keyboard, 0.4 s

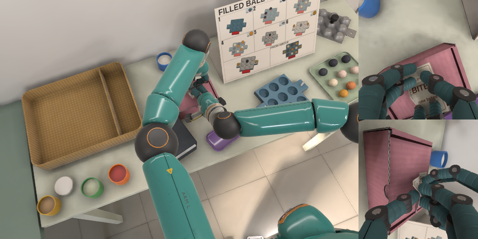R 28 786 431, -30 61 74, -36 -78 50, 0, tips 0 -6 146, 12 8 146, -12 6 147. L 13 797 481, -4 100 9, 99 5 -11, 5, tips 0 11 146, 12 -11 146, -12 -10 147. Base. Camera 885, -4 92 40, 100 4 0

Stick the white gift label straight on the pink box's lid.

R> z2 thumb 0 -6 1 index 0 6 1 middle 0 6 2 L> f4
